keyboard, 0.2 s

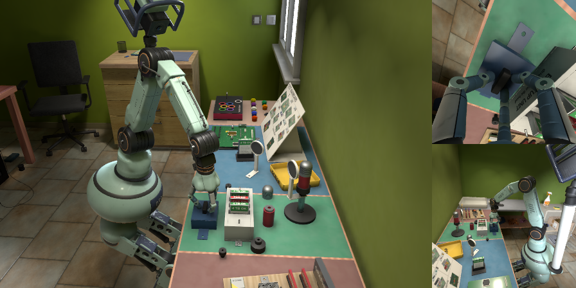R -44 760 937, 0 100 0, 100 0 -8, 32, tips 0 -27 146, 19 12 145, -19 12 145. Base. Camera 820, -1 48 88, 100 2 0

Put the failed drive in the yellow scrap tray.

> z6 thumb 0 2 0
